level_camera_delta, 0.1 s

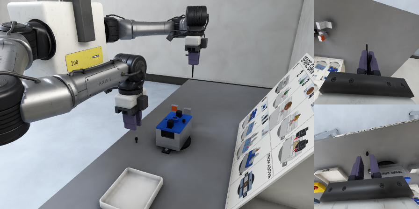R -79 322 595, 0 100 0, 44 0 90, 19. L 147 205 902, 0 100 0, 40 0 92, 5. Base. Camera 390, -1 40 92, 100 2 0

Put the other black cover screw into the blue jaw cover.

R500512500500500500500 L500500500500500500495
